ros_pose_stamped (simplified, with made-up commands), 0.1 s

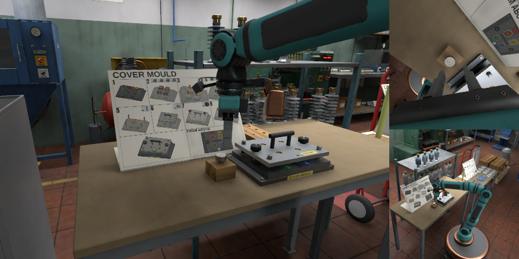R 495 -7 101, 0 -1 -100, 67 -74 1, 43. Base. Camera 81 434 315, 75 -60 -30, -62 -78 1
pose: {position: {x: 0.4949, y: -0.0073, z: 0.1013}, orientation: {x: 0.934, y: 0.357, z: -0.001, w: 0.004}}
gripper: {position: 0.0432}
base: {forward: 0.0000, left: 0.0000, turn_left: 0.000}

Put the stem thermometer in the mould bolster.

pose: {position: {x: 0.5006, y: 0.0084, z: 0.0865}, orientation: {x: 0.946, y: 0.325, z: 0.001, w: 0.001}}
gripper: {position: 0.0437}
base: {forward: 0.0000, left: -0.0001, turn_left: 0.000}
